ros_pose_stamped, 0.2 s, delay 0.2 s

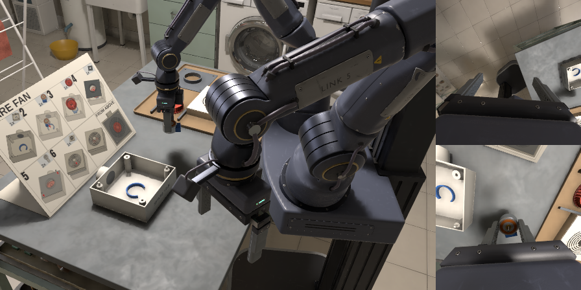R 456 -143 114, 0 0 -100, 4 -100 0, 43. L 251 424 321, 0 0 -100, 70 -71 0, 110. Base. Camera 249 834 805, 4 -79 -61, -100 -9 4
right_pose: {position: {x: 0.4565, y: -0.1432, z: 0.1143}, orientation: {x: 1.000, y: 0.019, z: -0.002, w: 0.002}}
right_gripper: {position: 0.0425}
left_pose: {position: {x: 0.2507, y: 0.4237, z: 0.3214}, orientation: {x: 0.926, y: 0.378, z: 0.002, w: 0.000}}
left_gripper: {position: 0.1100}
base: {forward: 0.0000, left: 0.0000, turn_left: 0.000}

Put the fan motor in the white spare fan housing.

right_pose: {position: {x: 0.4909, y: -0.0415, z: 0.1158}, orientation: {x: 0.994, y: -0.106, z: 0.000, w: 0.000}}
right_gripper: {position: 0.0327}
left_pose: {position: {x: 0.2510, y: 0.4239, z: 0.3212}, orientation: {x: 0.926, y: 0.378, z: 0.002, w: 0.000}}
base: {forward: 0.0001, left: 0.0001, turn_left: 0.001}
